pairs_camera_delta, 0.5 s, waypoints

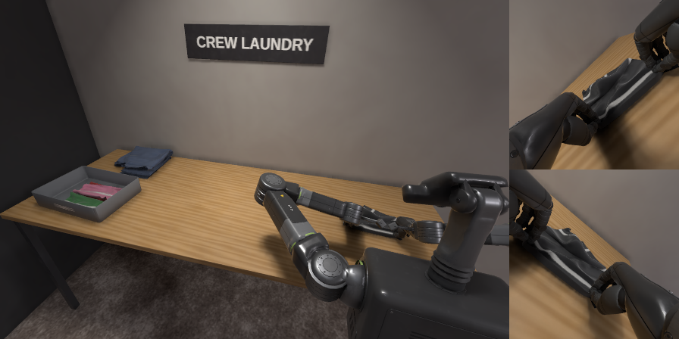R 588 276 964, 3 74 67, 23 -66 71, 0, tips 14 52 119, 16 60 126, 4 55 124, -13 51 122, -27 53 109. L 424 242 1015, 9 75 66, -47 61 -63, 0, tips 12 -51 119, 20 -56 126, 3 -57 126, -12 -50 122, -27 -52 110. Base. Camera 733, 2 -87 -50

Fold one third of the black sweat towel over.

R: position x=+1 y=-21 z=-12 rotation rx=+0.1 ry=-0.4 rz=-0.3 thumb thumb_x=+5 thumb_y=+19 thumb_z=-11 index index_x=+3 index_y=-21 index_z=-9 middle middle_x=+1 middle_y=-8 middle_z=-4 ring ring_x=+0 ring_y=+1 ring_z=+0 little little_x=+0 little_y=+0 little_z=+0 | L: position x=+0 y=-21 z=-12 rotation rx=-0.1 ry=-0.4 rz=-0.2 thumb thumb_x=+6 thumb_y=-21 thumb_z=-12 index index_x=-1 index_y=+20 index_z=-9 middle middle_x=+2 middle_y=+11 middle_z=-5 ring ring_x=+0 ring_y=+1 ring_z=+0 little little_x=+0 little_y=+1 little_z=+0 | base forward=+0 left=+0 turn_left=+0.0
